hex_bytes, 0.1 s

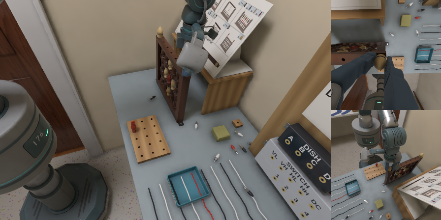R 89 399 544, 0 100 -1, 3 -1 -100, 26. Camera 690, 3 74 67, 100 -4 0

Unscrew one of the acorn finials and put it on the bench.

8018008008077F7802FFF
